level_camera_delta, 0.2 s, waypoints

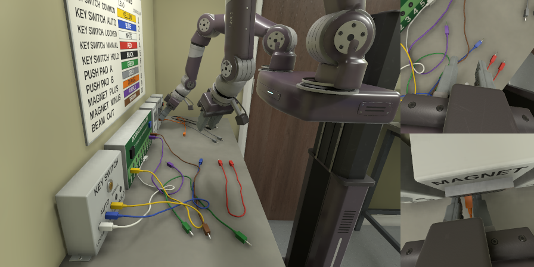R -182 353 1136, -59 81 -3, -3 2 100, 21. L 27 228 669, -28 82 50, 87 -1 50, 31. Base. Camera 419, 1 36 93, 100 -4 0

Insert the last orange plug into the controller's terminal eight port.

R511486500500499500500 L500500500 B500500500
